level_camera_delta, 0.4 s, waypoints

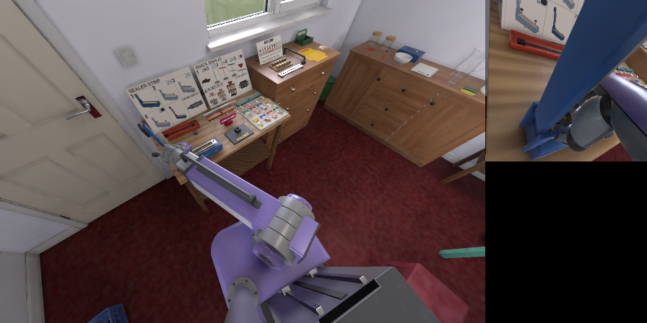R -332 742 524, -12 99 6, 7 -5 100, 21, tips 13 28 122, 24 62 123, 6 66 122, -8 29 70, -16 30 60. Base. Camera 831, 0 84 55, 100 0 0

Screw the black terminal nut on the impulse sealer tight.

R500501501499453499505t501496499i500504500m500504500r500501501l500500501 B500500500
